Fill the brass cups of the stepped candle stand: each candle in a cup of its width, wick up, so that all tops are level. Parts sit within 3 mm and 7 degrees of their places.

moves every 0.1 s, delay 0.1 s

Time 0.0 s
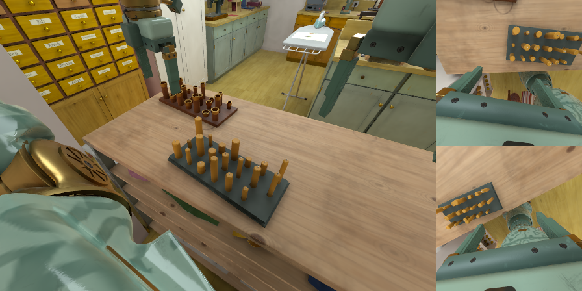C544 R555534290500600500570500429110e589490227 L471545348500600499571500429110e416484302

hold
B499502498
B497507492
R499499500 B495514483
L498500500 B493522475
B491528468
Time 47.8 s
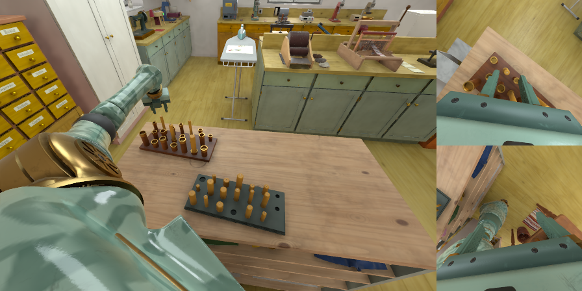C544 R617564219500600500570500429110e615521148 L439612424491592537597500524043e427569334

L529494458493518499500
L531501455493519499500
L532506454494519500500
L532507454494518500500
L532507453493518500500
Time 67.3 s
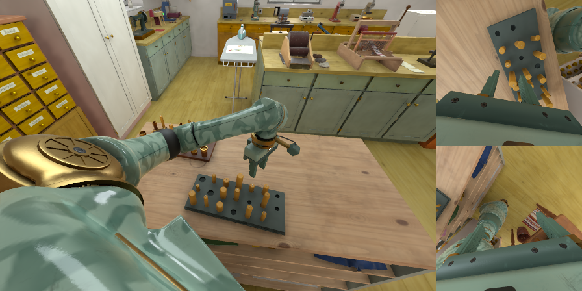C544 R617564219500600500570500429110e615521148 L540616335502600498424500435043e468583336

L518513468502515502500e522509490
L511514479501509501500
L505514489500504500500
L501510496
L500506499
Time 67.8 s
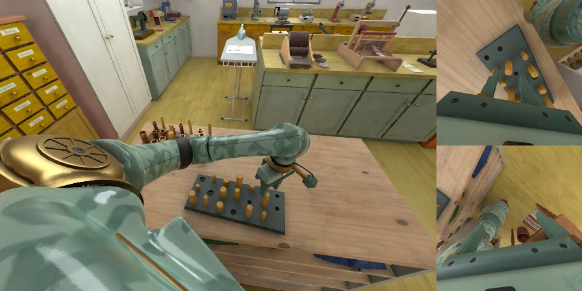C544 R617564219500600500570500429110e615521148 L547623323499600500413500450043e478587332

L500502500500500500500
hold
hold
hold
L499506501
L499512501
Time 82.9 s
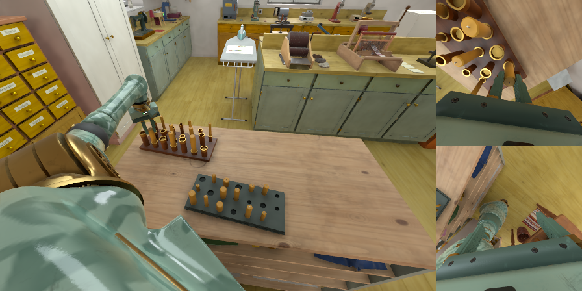C544 R617564219500600500570500429110e615521149 L430626402500600500414500449023e423573330

L500501499
L500500499
hold
hold
L500500499500501500520
hold
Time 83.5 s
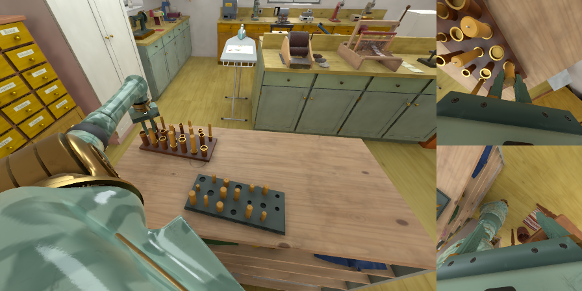C544 R617564219500600500570500429110e615521148 L430626401500600500414500449023e422573329

hold
hold
L500494500499504499500
L500485500498511499500
L500476500497517499500
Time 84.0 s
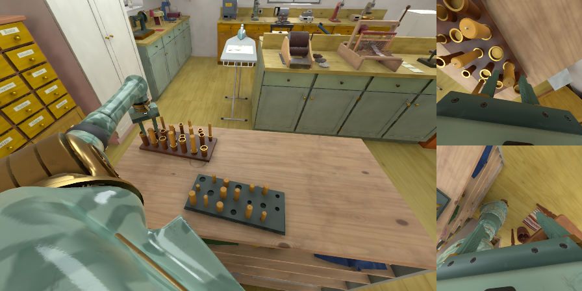C544 R617564219500600500570500429110e615521148 L430625401500600500413500451043e422573329

L501472498496519498500
L505473493496519498500
L511480484496518499500
L518487475496518500500
L523492467496519500500
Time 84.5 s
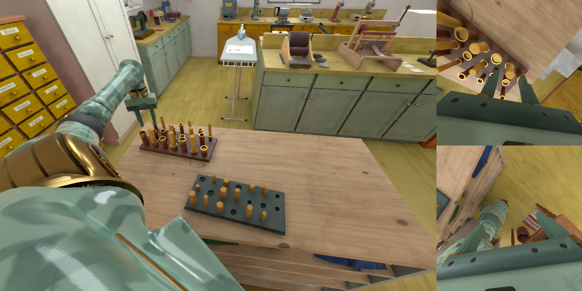C544 R617564219500600500570500429110e615521148 L432613398501600493401500483043e420567330

L527497462496519500500
L528501460496518500500
L529503459495518500500e490505488
L529505459495518500500
L530506459495518500500
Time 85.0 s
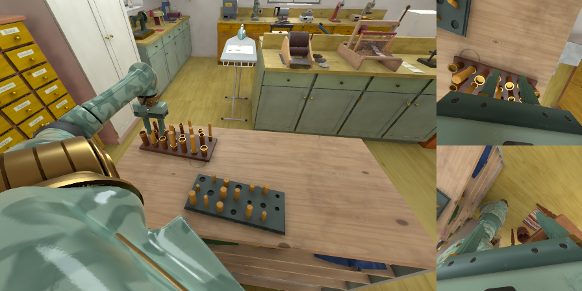C544 R617564219500600500570500429110e615521148 L446611378496599487402499519043e412568323

L529506459495518501500
L529506459496518501500
L529507459496518501500e502501501
L529508459496519501500e505501504
L529508459496519502500e508500508
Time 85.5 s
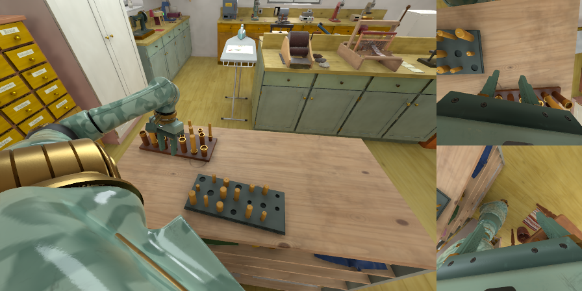C544 R617564219500600500570500429110e615521148 L462615356488598483414499551043e411568321

L529509459496518502500e512502511
L529510460497518502500e517507512
L528512461497518502500
L526513464497518502500e524513512
L521515471498515502500e522513509
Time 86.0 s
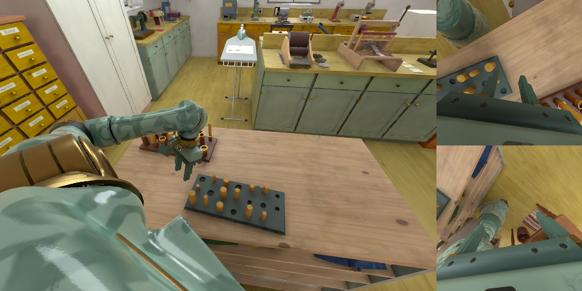C544 R617564219500600500570500429110e615521148 L477620334477596484438498578043e418570327

L514515481498509501500e515512504
L507513490499504500500e507508500
L502510496e502505498
L501505499
hold
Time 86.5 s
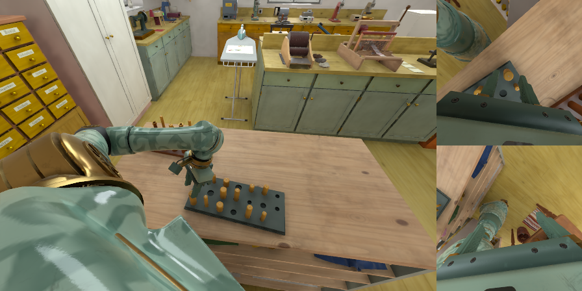C544 R617564219500600500570500429110e615521148 L483627326472595486451499587043e426576329

L500500500
hold
hold
hold
L499507500
L498514500
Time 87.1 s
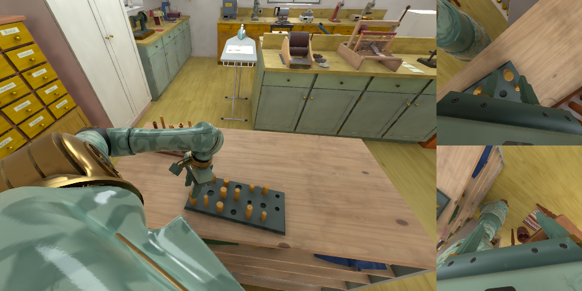C544 R617564219500600500570500429110e615521148 L483628326473595486451499587043e425576329

L498518500
L499519499
L499515499
L500508500
hold
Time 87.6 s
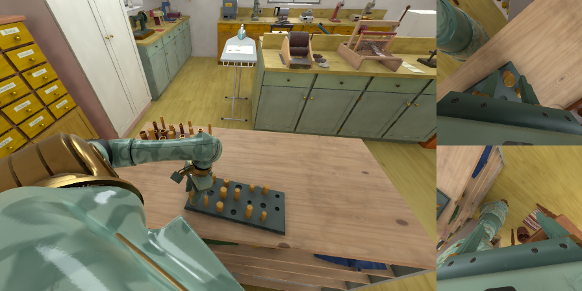C544 R617564219500600500570500429110e615521148 L482637325473595485451499587043e425582325

hold
hold
L500500500500500500460
L500500500500500500460
L500499500500500500472
hold
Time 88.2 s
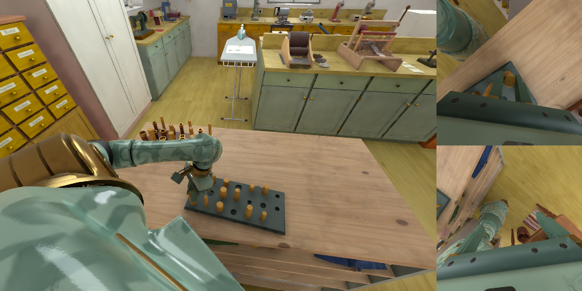C544 R617564219500600500570500429110e615521148 L483637326473595485451499587023e425583324

L500494499
L500485499
L500474502
L501464507e500476517
L502463517
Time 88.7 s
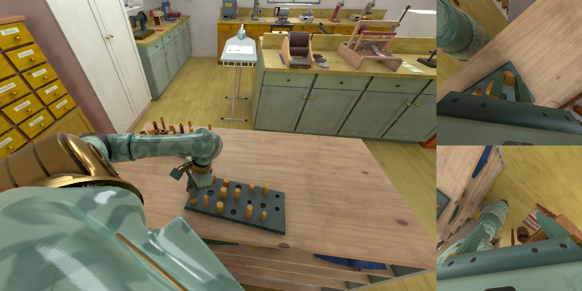C544 R617564219500600500570500429110e615521148 L483631326473595486451499587023e425578328

L504468530
L505477540499499500500e507479515
L505486547500499499500e509483513
L505491550e512489511
L505494550e515494510
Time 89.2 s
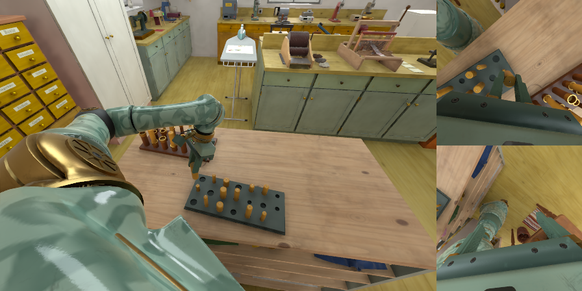C544 R617564219500600500570500429110e615521148 L485616343473595485450500587023e428566336

L505495550e519495511
L505495550500500500500e522496511
L505496550e524497510
L505499549501500500500e528498510
L504503544502500500500e528503507
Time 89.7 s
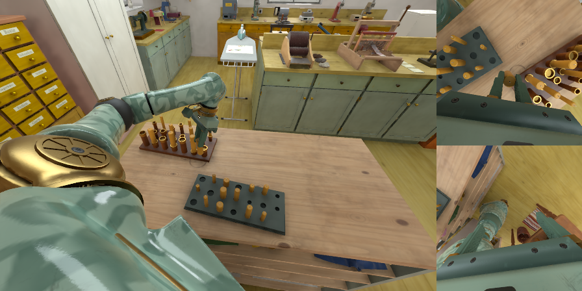C544 R617564219500600500570500429110e615521148 L487613371473595483449501586023e440563342

L503508533
L502513519501500500500
L501515508
L500514501
L499510499
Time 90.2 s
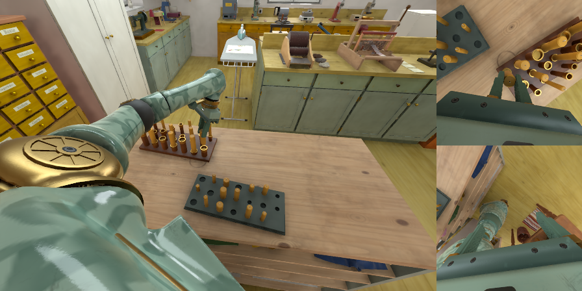C544 R617564219500600500570500429110e615521148 L489617386474595484449500586023e451566344

L500504499
hold
hold
hold
L500501499
L501502498
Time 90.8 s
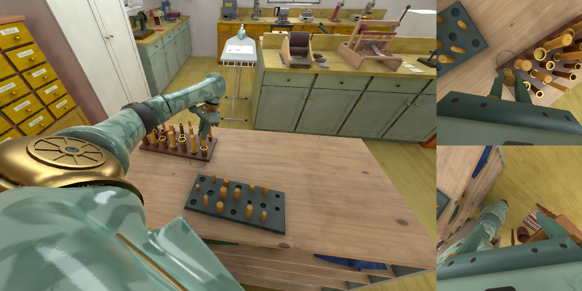C544 R617564219500600500570500429110e615521148 L489620386473595485449500586023e451567344

L501503498
L500503499
L500506500
L500509500
L499512499
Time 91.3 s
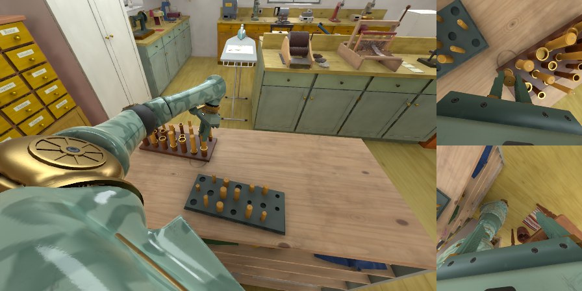C544 R617564219500600500570500429110e615521148 L490622386473595485449500586023e452569343

L499514499
L500512499
hold
L500504500
L500502500
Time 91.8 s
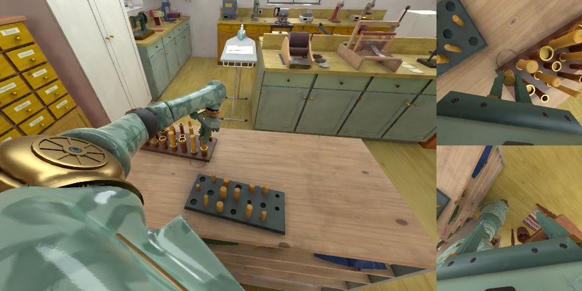C544 R617564219500600500570500429110e615521149 L490626386473595485449499586022e453571343

L499501500
hold
hold
L500500500
hold
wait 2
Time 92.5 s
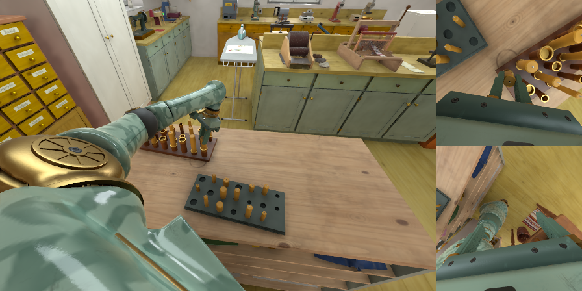C544 R617564219500600500570500429110e615521148 L489626386473595485449500586022e453570343

L500500500500500500520
hold
hold
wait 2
L499492500
L500482499
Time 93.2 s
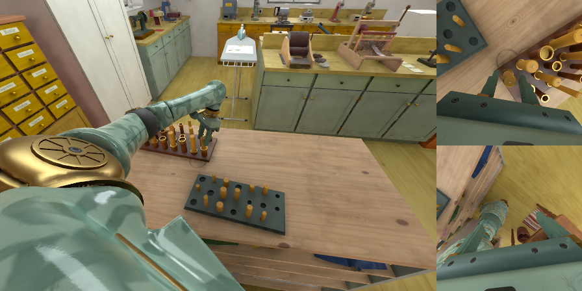C544 R617564219500600500570500429110e615521148 L490626386473595485449500586042e453571343

L501472497
L501465494
L502468483
L503477470500500500500
L503489459e476485498
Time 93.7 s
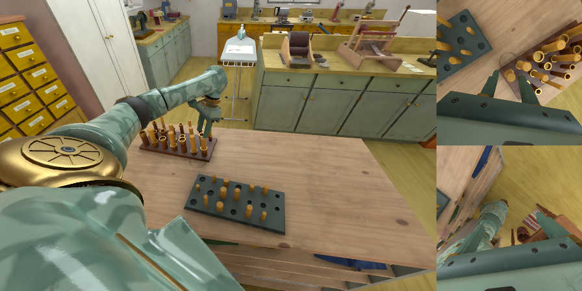C544 R617564219500600500570500429110e615521148 L490612382473595485449499586042e448562345

L504498453e478488497
L504506450499501500500
L504511449
L504513450
L505515450
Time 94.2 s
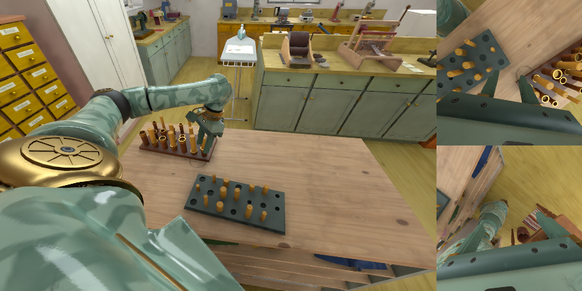C544 R617563219500600500570500429110e615521148 L492611357473595486450499587042e437558343

L505516451
L505516451
L504517454
L503518457
L503517470
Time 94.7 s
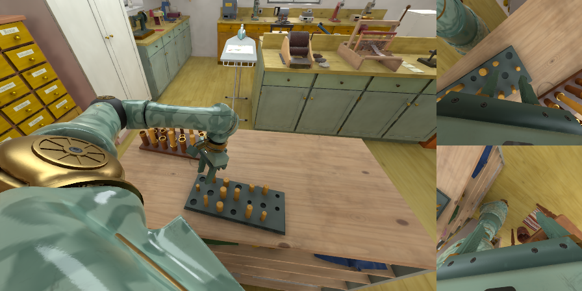C544 R617563219500600500570500429110e615521148 L494620331473595486450499587042e436562341

L502514484
L500511493
L499507498
L500504500500501499500
hold
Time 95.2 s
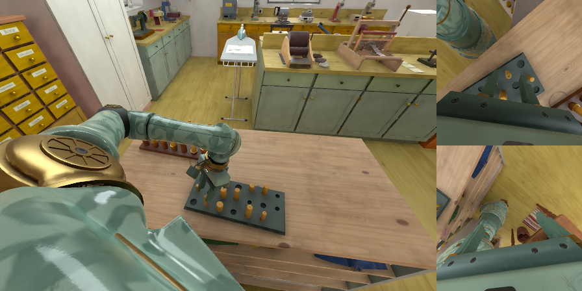C544 R617563219500600500570500429110e615521148 L495627322473595485450500587042e438567340

L500500500500500500500
hold
hold
L499505500
L499512500
L499517500
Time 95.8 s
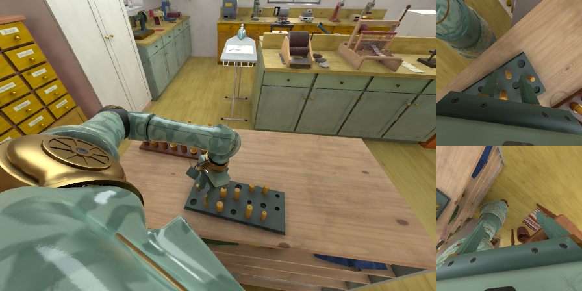C544 R617563219500600500570500429110e615521148 L495628322474595485451500587042e437568340

L499519500
L499516500
L500509500
L500503500
hold
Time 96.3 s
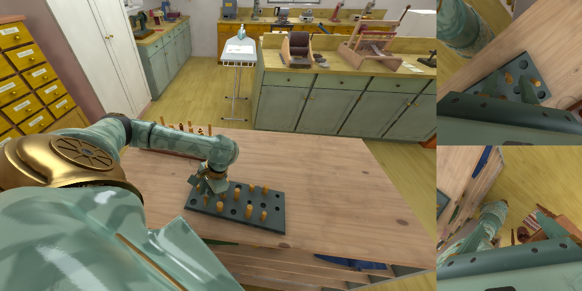C544 R617563219500600500570500429110e615521148 L494636322474595485451500587042e438572338

hold
L500500500500500500460
L500500500500500500460
L500500500500500500460
hold
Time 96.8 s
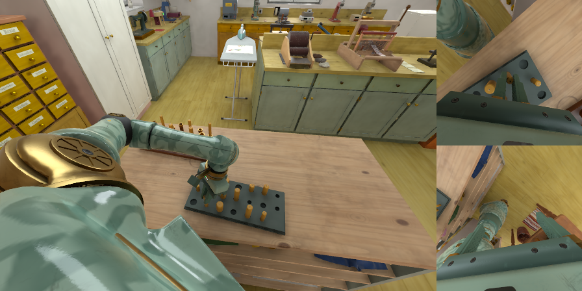C544 R617563219500600500570500429110e615521148 L494637323474595485451500587013e438572338

L500495500
L500485500
L500477501500497500500
L499477502500490500500
L498481503500483500500
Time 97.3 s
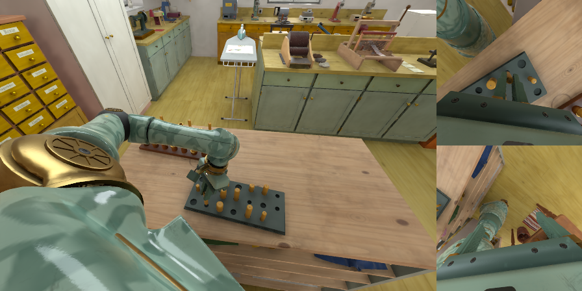C544 R617563219500600500570500429110e615521148 L494630323474595484447500585013e437569339

L497482505500481500500
L497482506500481500500
L497483507500481500500
L496485509500481500500
L495487512500481500500
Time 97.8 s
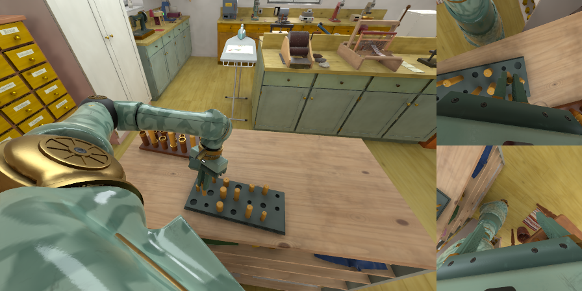C544 R617563219500600500570500429110e615521148 L493620326482595477421500561013e431561340

L493489515500481500500
L492490516500481500500
L492491517500481500500
L492492517500481500500
L492493518500481500500
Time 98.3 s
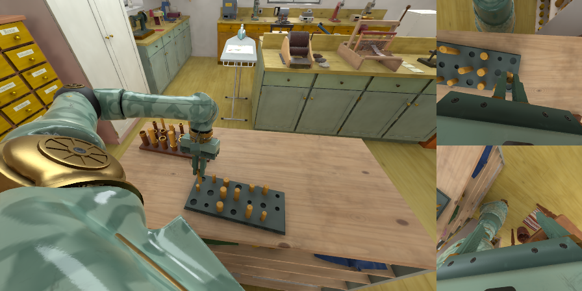C544 R617563219500600500570500429110e615521148 L489615334491595471404500529013e424552338

L492495518500481500500
L492496518500481500500
L492496518500481500500
L491496519500481500500
L491496519501481500500
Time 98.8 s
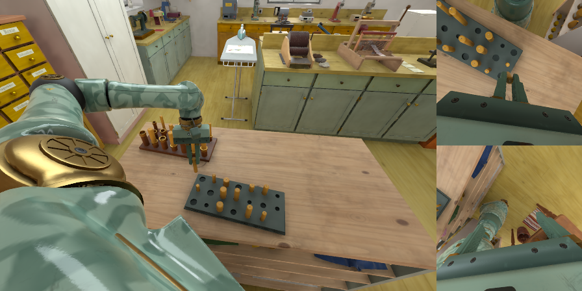C544 R617563219500600500570500429110e615521148 L485613344502595469400500493013e418546335

L492496519501481500500
L492496519500481500500
L491496519500481500500
L491496519500481500500
L492496519500481500500
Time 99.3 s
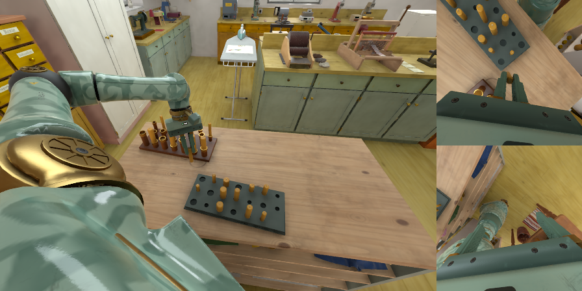C544 R617563219500600500570500429110e615521148 L480611355512595472409499458013e414541332

L492496518501481500500
L491496518501481500500
L491496518500481499500
L492496519500481499500
L492496520500481500500
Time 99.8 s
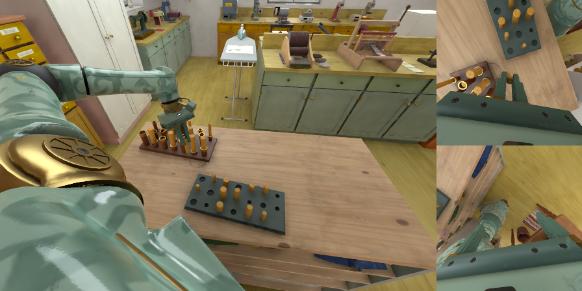C544 R617563219500600500570500429110e615521148 L476609365522595479431500428013e412537330

L492496519500481500500
L491496518501481500500
L491496518501481500500
L491496519500481500500
L492496519500481500500
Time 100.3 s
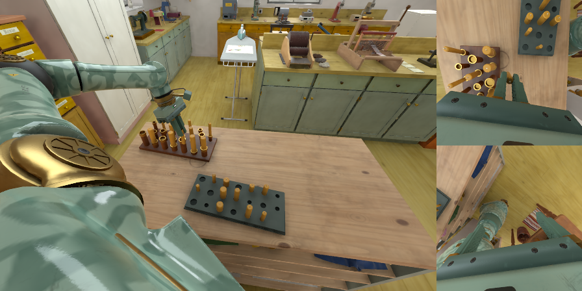C544 R617563219500600500570500429110e615521148 L472607375528595488461500408013e411535329

L491496519500481500500
L491496519500481500500
L491496519500481500500
L491496519501481500500
L491496519501481500500
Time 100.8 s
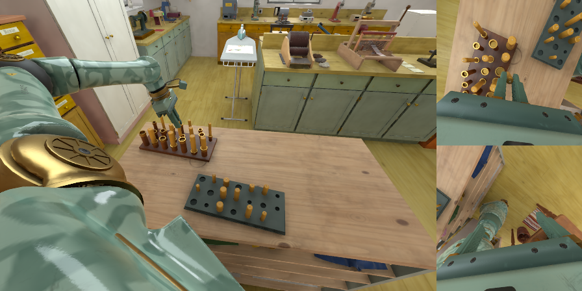C544 R617563219500600500570500429110e615521148 L467605386530595498496500400013e411534329

L491496519500481500500
L491497519500481500500
L492497519500481500500
L492496519501481500500
L491495519501480500500
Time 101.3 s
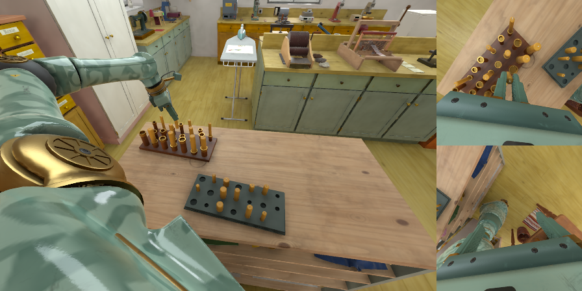C544 R617563219500600500570500429110e615521148 L462603397529595509532500405013e411535330

L490496518500481500500
L492497516500484500500
L496499508500491500500
hold
hold
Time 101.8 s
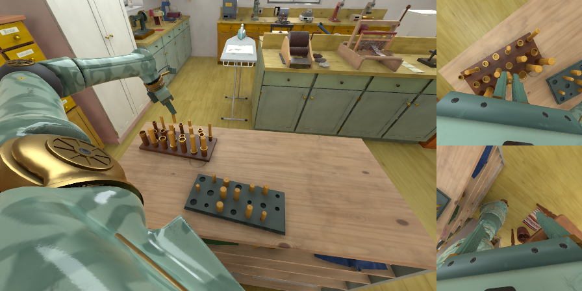C544 R617563219500600500570500429110e615521148 L459602404525595517556500417013e413537331

hold
hold
L496498508500492500500
L492497516500484500500
L491497519500481499500
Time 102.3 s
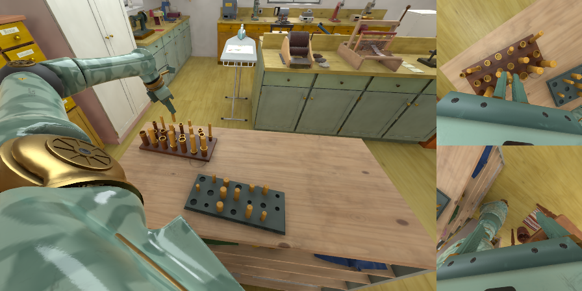C544 R617563219500600500570500429110e615521148 L458601407524595519562500422013e413538331

L491498519501481500500
L491501517501481500500
L492505515500481500500
L492507514500481500500
L492507515500480500500
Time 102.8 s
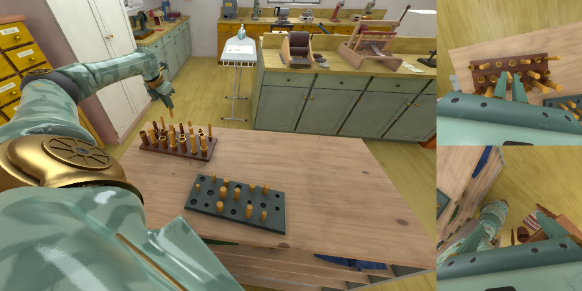C544 R617563219500600500570500429110e615521148 L453602416516595526586499449013e417543334

L493508513501480500500
L494510511501481500500
L495513508500481500500
L496515506500481501500
L497516505500481501500
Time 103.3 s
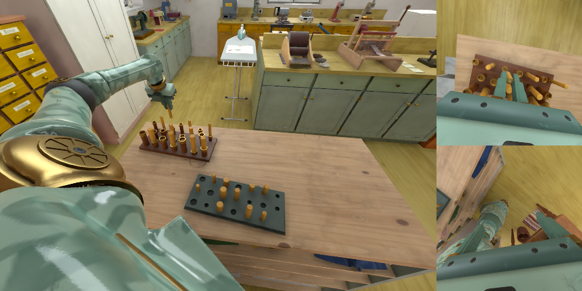C544 R617563219500600500570500429110e615521148 L450608422506595530599499483013e422549337

L498516504500481500500
L498513502500481500500
L498511501500481500500
L499509500501481500500
L499508500501482500500
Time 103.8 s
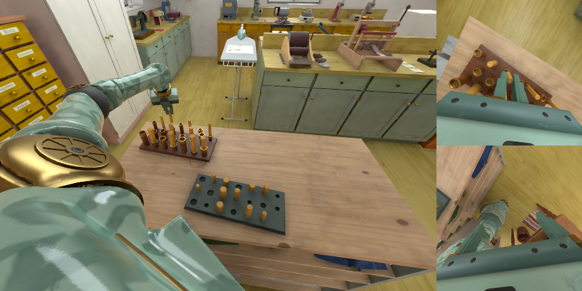C544 R617563219500600500570500429110e615521148 L449616424494595530598500519013e427554340

L499507500500487500500
L500506500500493500500
L500506499
L500505499
hold
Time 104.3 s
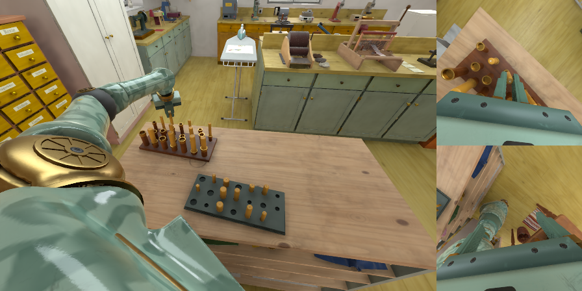C544 R617563219500600500570500429110e615521148 L449620424489595529593500536013e430556340

L500500500
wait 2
L498500498
L498501498
L498502498
L499504499
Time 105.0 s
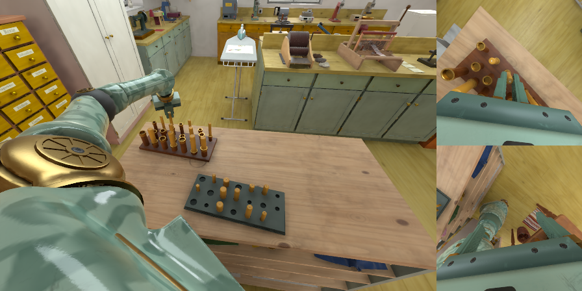C544 R617563219500600500570500429110e615521148 L448620424489595529594500535013e430556340

L500506500e502499501
L500509500
L500512500
L500514499
L500510499
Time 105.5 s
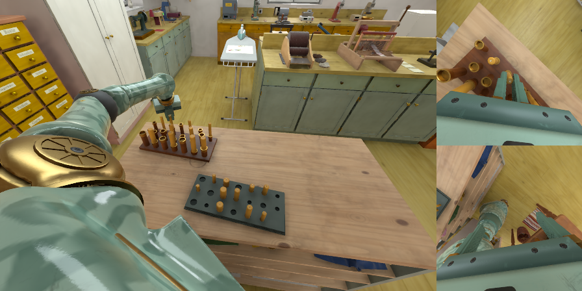C544 R617564219500600500570500429110e615521148 L448625424489595529594500535013e431557341

hold
L500502500499500500500
L499500500
hold
hold
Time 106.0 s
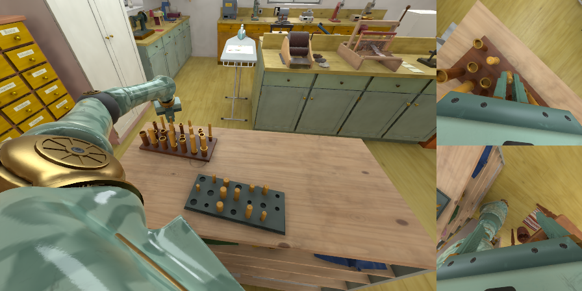C544 R617564219500600500570500429110e615521148 L448626424489595529594500535013e431558341

hold
L500499499500500500530
hold
hold
hold
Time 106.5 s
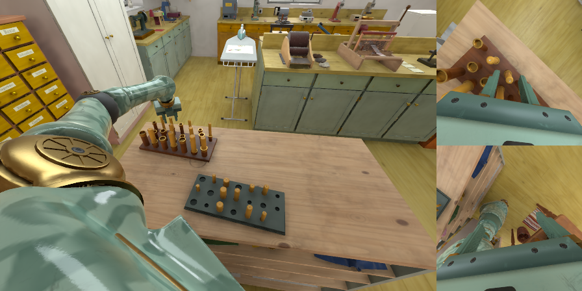C544 R617564219500600500570500429110e615521148 L448626423489595529594500535043e431558340

L500493500
L500483500
L502471498500501500500
L506464493499503500500
L513466483499507500500
